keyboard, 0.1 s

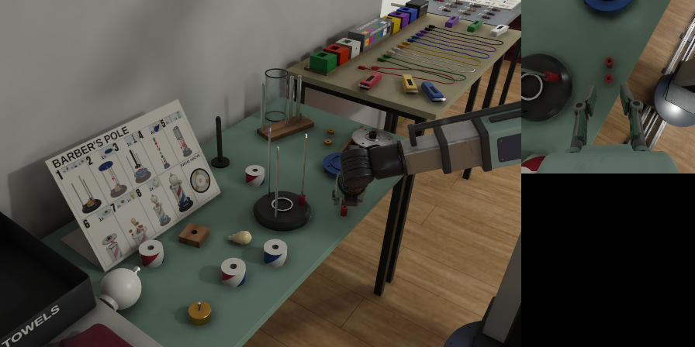R 232 814 1072, 6 83 56, 99 0 -11, 40. Base. Camera 893, 0 56 83, 100 0 0

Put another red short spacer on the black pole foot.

> d1 f7 w5
